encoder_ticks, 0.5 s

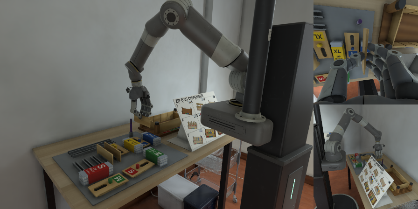R joints -64 47 -48 102 14 59 69, 555 216 165, 3 -18 -98, 17 -97 18, 0, tips 0 -14 175, 30 10 178, 0 10 178, -30 9 178. Torso joints 764. Base. Camera -404 749 493, 81 -54 -24, -55 -84 2
1319,2578,1503,3204,2210,2718,2837,0,0,-14,175,30,10,178,0,10,178,-30,9,178,764,0,0,2048

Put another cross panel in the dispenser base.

1503,2564,1519,3208,2211,2678,2687,0,0,8,165,30,1,174,0,-2,173,-30,-2,173,764,0,0,2048
